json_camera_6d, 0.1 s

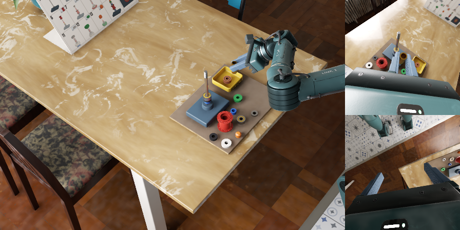R 618 -301 1723, 9 62 78, -79 52 -32, 110. L 212 -169 1816, -68 29 67, 26 -77 59, 17. Camera 1573, -9 -62 -78
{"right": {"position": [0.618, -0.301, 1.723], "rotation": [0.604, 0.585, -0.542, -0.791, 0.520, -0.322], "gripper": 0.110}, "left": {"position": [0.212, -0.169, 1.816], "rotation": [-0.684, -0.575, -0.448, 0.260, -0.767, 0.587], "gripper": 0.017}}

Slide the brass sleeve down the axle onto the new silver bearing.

{"right": {"position": [0.617, -0.301, 1.723], "rotation": [0.604, 0.585, -0.541, -0.791, 0.520, -0.322], "gripper": 0.110}, "left": {"position": [0.174, -0.176, 1.799], "rotation": [-0.683, -0.575, -0.451, 0.258, -0.767, 0.587], "gripper": 0.000}}
